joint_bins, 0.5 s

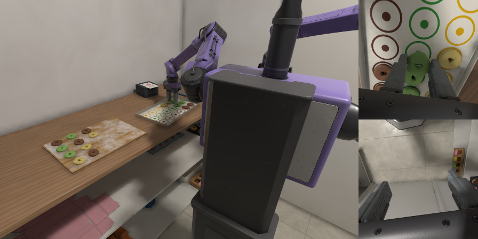R joints 144 8 69 100 116 90 -132, 355 56 267, 0 0 -100, 0 100 0, 94. L joints 122 9 -55 93 69 -63 -61, 395 590 54, 0 0 -100, -1 100 0, 37. Torso joints 691. Base. Camera -547 -98 534, 74 50 -46, 57 -82 2

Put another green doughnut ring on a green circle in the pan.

128 128 128 128 128 128 128 255 117 133 134 124 133 136 121 144 128 128 128 128
